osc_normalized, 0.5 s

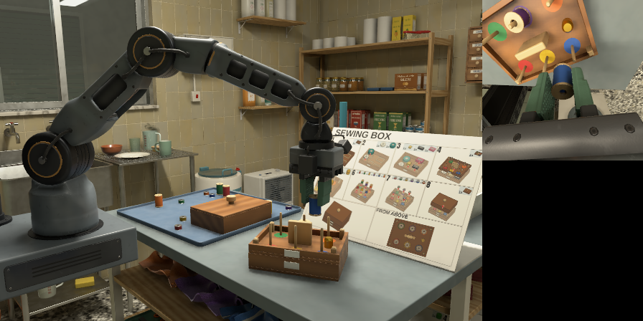R 426 -416 159, 0 1 -100, 23 -97 -1, 25. Base. Camera -229 -947 381, 64 75 -17, 76 -65 -2

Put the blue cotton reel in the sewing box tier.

[0.012, -0.084, -0.084, 0.004, 0.001, -0.007, 0.53, 0.000, 0.000, 0.000]
